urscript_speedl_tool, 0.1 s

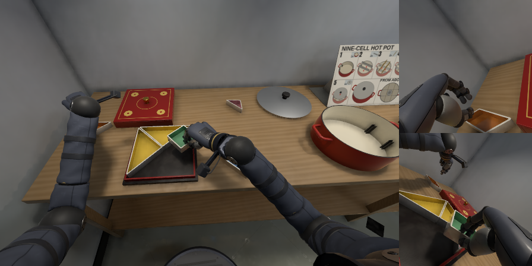R -34 454 363, -32 89 34, -61 -46 65, 0, tips 15 39 124, 24 54 125, 6 54 126, -10 42 56, -22 42 51. L -455 425 507, -34 88 32, 64 47 -61, 13, tips 15 -33 124, 24 -61 126, 7 -61 126, -10 -40 66, -21 -40 59. Base. Camera 559, 0 74 67, 100 0 0

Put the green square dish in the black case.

speedl(in_tool([0.045, 0.005, 0.079, 0.00, 0.13, -0.24]), a=5) # right
rq_move(255) # right
set_thumb([-0.009, -0.001, -0.001]) # right
set_index([0.000, 0.000, 0.000]) # right
set_middle([0.000, 0.000, 0.000]) # right
set_ring([0.004, 0.011, -0.007]) # right
set_little([0.000, 0.000, 0.000]) # right
speedl(in_tool([0.000, 0.000, 0.000, 0.00, 0.00, 0.00]), a=5) # left
rq_move(219) # left
set_thumb([0.000, 0.000, 0.000]) # left
set_index([0.000, 0.000, 0.000]) # left
set_middle([0.000, 0.000, 0.000]) # left
set_ring([0.000, 0.000, 0.000]) # left
set_little([0.000, 0.000, 0.000]) # left
set_base([0.000, 0.000, 0.00])
